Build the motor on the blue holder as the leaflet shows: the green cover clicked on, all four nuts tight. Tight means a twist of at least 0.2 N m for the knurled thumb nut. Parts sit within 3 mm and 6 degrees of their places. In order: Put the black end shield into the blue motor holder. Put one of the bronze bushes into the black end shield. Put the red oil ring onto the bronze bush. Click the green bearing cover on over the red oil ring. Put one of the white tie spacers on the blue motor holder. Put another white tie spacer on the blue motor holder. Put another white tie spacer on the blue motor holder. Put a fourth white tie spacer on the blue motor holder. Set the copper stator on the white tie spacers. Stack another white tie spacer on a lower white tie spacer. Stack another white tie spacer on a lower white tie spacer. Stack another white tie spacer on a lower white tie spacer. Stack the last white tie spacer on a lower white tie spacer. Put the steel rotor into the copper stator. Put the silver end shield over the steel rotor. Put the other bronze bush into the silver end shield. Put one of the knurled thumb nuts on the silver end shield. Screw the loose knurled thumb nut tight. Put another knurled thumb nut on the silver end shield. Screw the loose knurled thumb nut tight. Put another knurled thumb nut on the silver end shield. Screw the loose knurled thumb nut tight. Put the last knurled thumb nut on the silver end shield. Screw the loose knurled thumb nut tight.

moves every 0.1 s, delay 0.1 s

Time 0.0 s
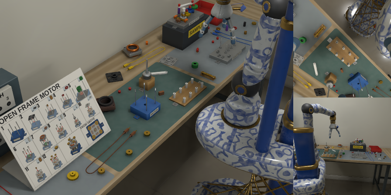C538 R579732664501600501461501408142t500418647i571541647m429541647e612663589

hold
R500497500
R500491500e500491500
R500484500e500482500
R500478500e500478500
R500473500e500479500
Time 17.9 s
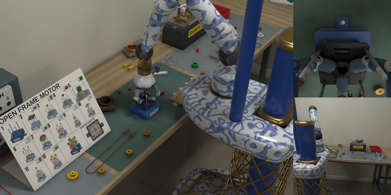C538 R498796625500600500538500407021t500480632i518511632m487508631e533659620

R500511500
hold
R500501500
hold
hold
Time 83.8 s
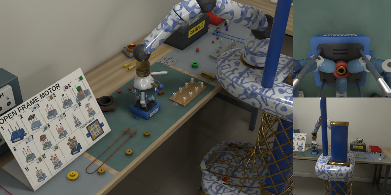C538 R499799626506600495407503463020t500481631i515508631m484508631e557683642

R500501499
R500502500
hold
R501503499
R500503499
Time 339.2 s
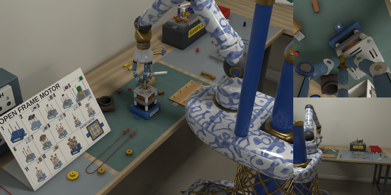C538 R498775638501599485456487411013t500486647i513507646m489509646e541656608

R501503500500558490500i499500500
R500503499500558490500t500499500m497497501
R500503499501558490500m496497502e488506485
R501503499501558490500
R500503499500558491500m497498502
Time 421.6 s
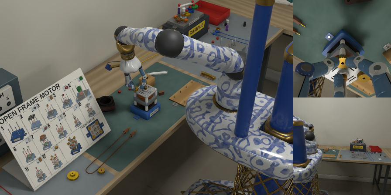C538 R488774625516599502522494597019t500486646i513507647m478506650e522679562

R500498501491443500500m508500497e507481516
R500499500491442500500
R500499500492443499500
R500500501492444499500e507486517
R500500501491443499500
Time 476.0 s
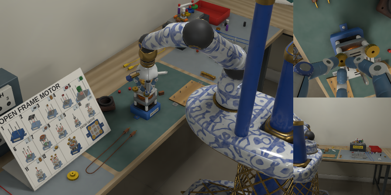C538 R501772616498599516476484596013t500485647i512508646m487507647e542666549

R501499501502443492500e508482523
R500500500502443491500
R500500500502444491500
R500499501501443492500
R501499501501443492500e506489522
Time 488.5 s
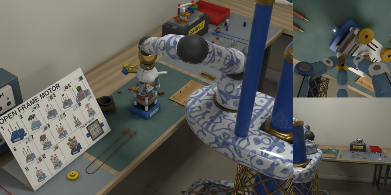C538 R501775616498599515552488584015t500484647i513506647m486509648e538677541

R499502500500501500500m503495498
Ri496502499m504495498
Ri496502499m504494498
R500500500
R500497500t500504498m505494497
R500494500500490499500i496502499m505494497
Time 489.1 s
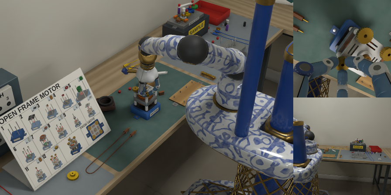C538 R501775616498599516553487584014t500485647i512507646m486508647e538677541

R500493500501467496500t500503499i499500500
R500494500501450493500t500499501i502499501m502498499e508478515
R500497500501444492500t500497501i503499500m498503501e507478518
R500499500502443491500t500497501i502499500m497504502
R501499501502443491500
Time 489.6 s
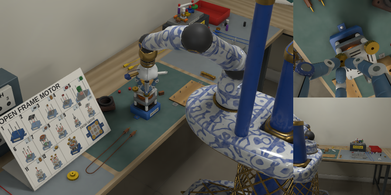C538 R501773616498599515478484596010t500486646i511507646m489505645e542666550

R500499500501443492500
R500500500501443492500e508482524
R500500500501443492500
R500499500502443491500
R500499501502443491500e506488521
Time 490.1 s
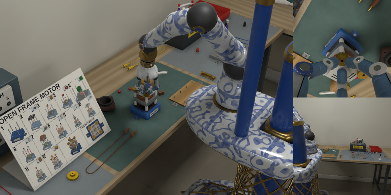C538 R501773616498599515403494524012t500486646i512507646m487507647e546656564

R500500501501443492500
R501500500501443492500
R501499501502443491500e505492518
R500499500502443491500
R500500500501443491500
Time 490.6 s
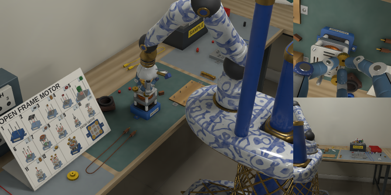C538 R501772616498599516435511425012t500486646i512507646m487507647e549651575

R501501501501444492500e503496516
R500503501501444492500
R500506500501465495500
R500508500500510501500
R500507500499545506500
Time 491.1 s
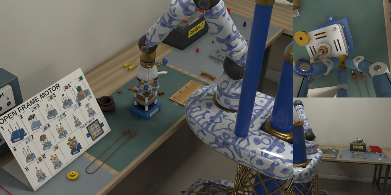C538 R501774616498599515511515402012t500486646i512507646m487507646e549650580

R500506500499557509500i500501501e491508481
R500504501499558509500e493508478
R500503501499559509500e493510479
R500503501498559508500i499504501m498497501
R499503501498559508500i499505501e492512477
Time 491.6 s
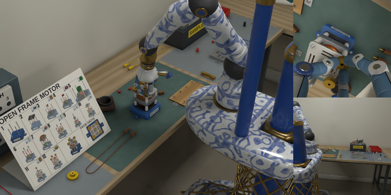C538 R501775615498599516419507442014t500485646i514502646m488510646e546654571

R499503501499559508500i498505501m498495501
R500503501499559508500i497504500
R500502501499559509500t500501500i496505500m497495501e492515475
R500502500499558509500
R499503499498559509500i496502499m497495500e491520475
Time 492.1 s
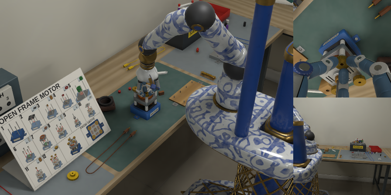C538 R501775616498599516411491545015t500484647i514509648m487507647e543661557

R499502500498559509500t500502500i496501499
R499502500498558508500i496500499m499496500
R499502499498558509500i497498499e491523478
R498502500499559509500t500503499
R499502500499558509500t500504499i497498499m501497499
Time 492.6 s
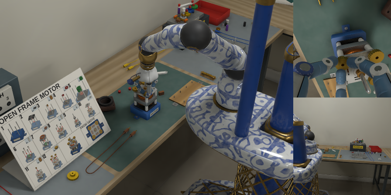C538 R501775616498599515501485599016t500484648i513509647m485508648e539673545

R500502500499548507500t500504498i497498498m501495498e495520486
R499502500499525504500
Rt500505498m503497498
hold
Ri495499499m504496498
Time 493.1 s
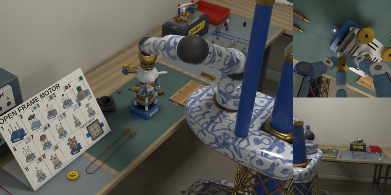C538 R501776616498599515552488584016t500484647i514508647m484507647e538677542

R499499501t500499498i500502499m500499498
R500494501t500494498i504505499m496502498
R500491501500493499500t500493498i506505499m495503498
R500493500501475496500t500494500i506503500m495504500
R500496500501461494500t500497501i504501501m498503501e506485510
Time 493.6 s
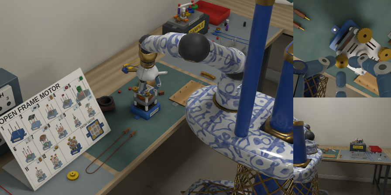C538 R501773616498599516537486592028t500478645i518512646m480509645e539674543

R500498500501457494500m499502501e506484512
R500499500500456494500
R500499501497456494500
R499499502493455495500e499478534
R499499503490455496500
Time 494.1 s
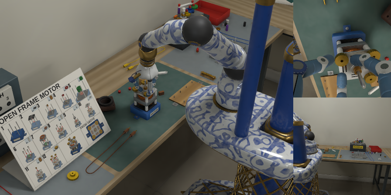C538 R501772616499600510454491589031t500477646i520512646m480511646e541664555

R500502503490464497500
R500507502494482499500
R500511500
R500511499500500500500
R500507500
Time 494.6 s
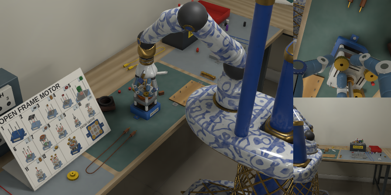C538 R501777616500600500428500569031t500477646i520512646m480511646e538661565

R500503500
hold
hold
R501499500t500501500i499499500m501500500
R501498500t500507500i496497500m506497500
R501499500t500509500m508496500
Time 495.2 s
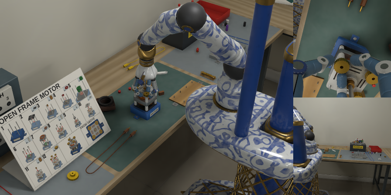C538 R501777616500600500428500570027t500479646i519511647m481511646e537661565

Rt500504500i496497500m504498500
Rt500499500i496497500m500501500
R500501500500501500500t500505498i494496497m507496497
R500501500500509500500t500514493i484491490m517490490e497505494
R500500500500518500500t500518491i480489487m521487487
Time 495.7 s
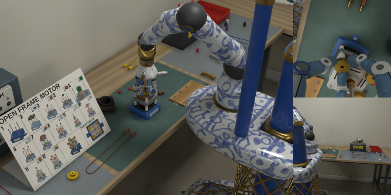C538 R501777616500600500432500574019t500483646i516509646m485509646e537662564

R500500500500522500500
R500500500500523500500t500516492i481490489
R500500500500522500500t500518491i478490487m519483486
R499499499500522500500t500521489i474490484m520481484e496508491
R499499499500523500500t500523487i471489481m522479481
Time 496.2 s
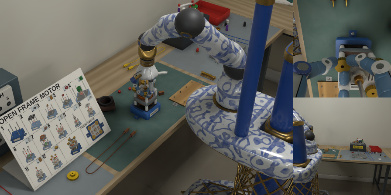C538 R501777616500600500468500595017t500484646i516507646m488511645e535665560

R499500499500523500500m522478481
R499500500500522500500m521477481
R499499500500521500500e497508492
R499499500500516500500
R499499500500511500500i471490481m520476481
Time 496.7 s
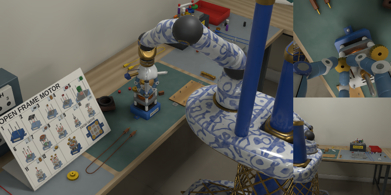C538 R501777616500600500506500600017t500484646i516507646m488512645e534669556

R499499500500509500500
R499500500500508500500i470490481m520475481
R499499500500507500500
R499499500500507500500i470491481m519474481
R499500500500508500500
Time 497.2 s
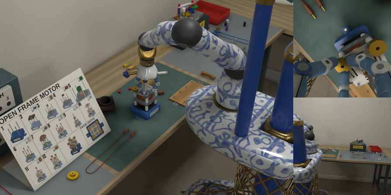C538 R501777616500600500518500598017t500484646i516507646m488511645e533670555

R499499500500508500500
R499499500500508500500i471491482m519473481
R499500500500508500500
R499499500500508500500
R499499500500508500500e499505496
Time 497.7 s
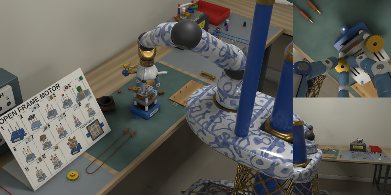C538 R501777616500600500533500594017t500484646i515509646m488511646e533671554

R499500500500508500500t501522487m519472480
R499499500500508500500
R500500500500499500500
Rt501522487m518471480
hold
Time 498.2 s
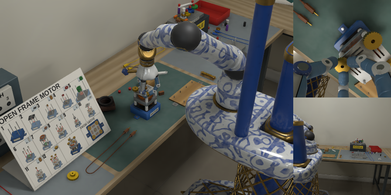C538 R501777616500600500538500593017t500484646i514509645m487510646e533672553

Rt501522487i473490483
hold
Rt501519490i479491487m517477484
Rt500507497i491497496m507492496
R500499500t500499500i501500500m500501500
R500498500t500499500i501501500m499500500
Rt500498500i501501500m498500500
R500498500t500498500m498499500
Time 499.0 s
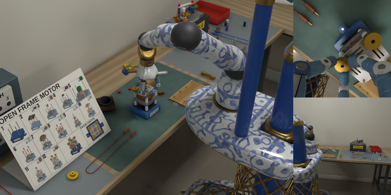C538 R501777616500600500538500593022t500481646i517510646m486512646e533672553

R500497500t500497499i502502499m497500499
R500485500m497500499
R501471500t500499500i501501500
R507463502t500499501i501500501m497500501e519485496
R514463506t500499501i501500501e520485498
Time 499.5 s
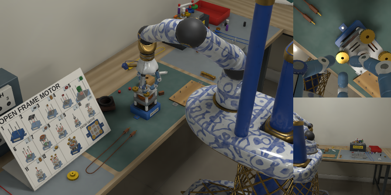C538 R502766617500600500538500593027t500478646i519512646m482512646e539667552

R527478512i501500501m498500501e516485504
R539497520500499499500t500499500i501500500e509486512
R536510530500498499500i501500500m499500500e496490523
R528516539e484495534
R525518542500499500500e480499539
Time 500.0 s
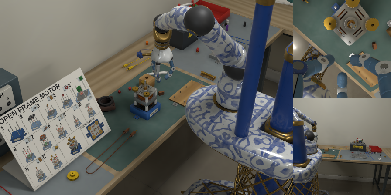C538 R518763627500600500536500593030t500477646i520512646m480512646e543661558

R527518541e481500540
R530518538501499500500
R529517535
R519510521501499500500
R507503507
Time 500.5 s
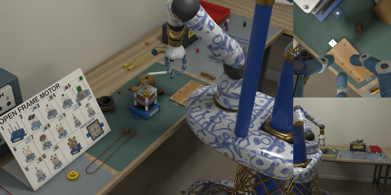C538 R533773648500600499535501594030t500477646i520512646m480512646e533660583

hold
R500500500
hold
B501496500
B503488500
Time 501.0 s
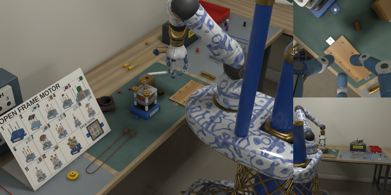C538 R533773648500600500534500594030t500477646i520512646m480512646e533660584

B506479500
B508470500
B510461500
B512454500
B513448501
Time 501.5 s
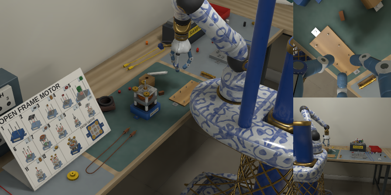C538 R540773663500600500534500594030t500477646i520512646m480512646e538660596

B514443501
B516438500
B517436500
B517434500
B517434500
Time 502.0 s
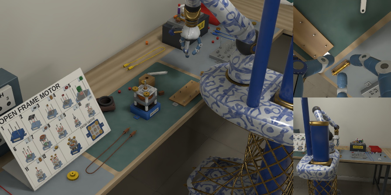C538 R555773698500600500534500594030t500477646i520512646m480512646e555660633

B517435500
B516438501
B515442501
B514447500
B512454500
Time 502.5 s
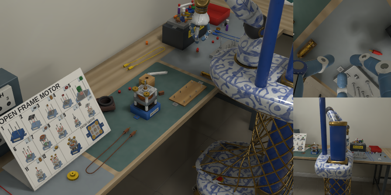C538 R568773729500600500534500594030t500477646i520512646m480512646e568660664

B510461500
B508470500
B505478500
B503487500
hold
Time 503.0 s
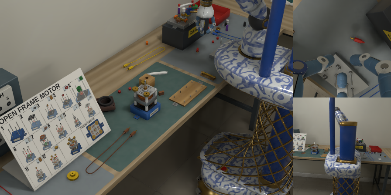C538 R574773743500600500534500594030t500477646i520512646m480512646e574660678

hold
hold
hold
hold
hold
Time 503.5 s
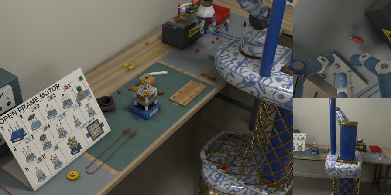C538 R574773743500600500534500594030t500477646i520512646m480512646e574660679

R512500519t500497500i503501500m497502500
R526501537500499500500
R535502542
R540501537501499500500m499500500e502502541
R543500532e504503538
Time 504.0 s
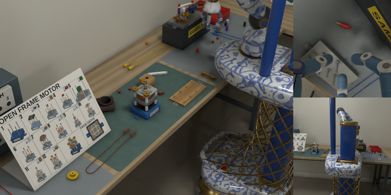C538 R588774759500600499533501594036t500474647i523513646m477513646e574661697

R544501530501499500500e508503538
R544502531e510504540
R544502532e511507541
R542502534501499499500e512510541
R541502536e513512541
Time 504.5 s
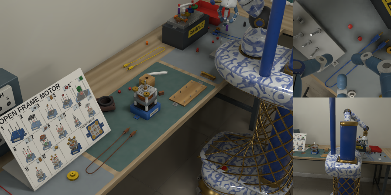C538 R612775777500600499531501595036t500474646i523513646m477513646e580664719

R539503538501499500500e515515541
R537504539501499500500
R536505540
R536505540501499499500
R536506540e522522535
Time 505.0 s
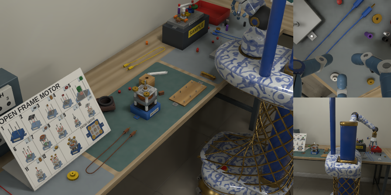C538 R631777796500600499530501595036t500474646i523513646m477513646e587672738

R535507539501499500500e524525534
R535509540e527526532
R535511540502499500500e530527530
R534513538e532529527
R532517536502499500500
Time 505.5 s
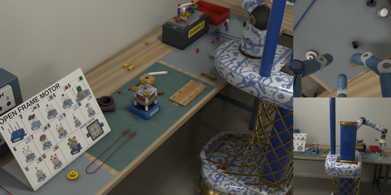C538 R651783817500600499528501596036t500474646i523513646m477513646e602687757

R525525528
R516529518
R507519509
hold
hold
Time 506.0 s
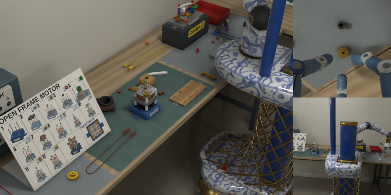C538 R661794828500600500528501596036t500474646i523513646m477513646e616701766

hold
hold
hold
R500500501
hold
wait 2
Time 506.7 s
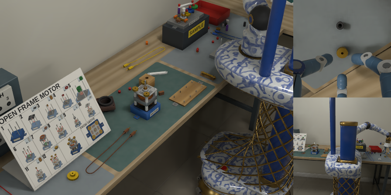C538 R661794828500600500528500596036t500474646i523513646m477513646e616701766

R499516500500499500500
R499530500
R500530500
R500522500500500499500
R500512499
